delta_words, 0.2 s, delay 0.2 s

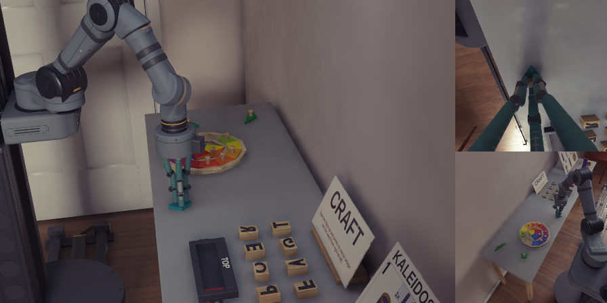R -156 850 1452, 0 100 0, 78 0 63, 14. Base. Camera 872, -2 44 90, 100 4 0

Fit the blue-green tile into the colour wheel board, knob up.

R up 25 away 4 cw 3 close 14 B500500500
